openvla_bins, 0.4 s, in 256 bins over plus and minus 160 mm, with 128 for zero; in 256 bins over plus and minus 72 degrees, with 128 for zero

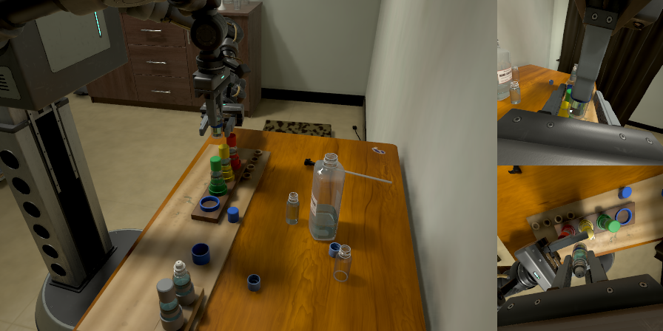R -82 -119 915, 1 83 55, -30 53 -79, 29. L -84 -86 918, -14 55 -83, -99 -6 13, 52. Base. Camera 590, -2 -84 -55

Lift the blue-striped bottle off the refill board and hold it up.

128 128 128 128 128 128 56 128 129 127 128 128 128 121 128 128 128
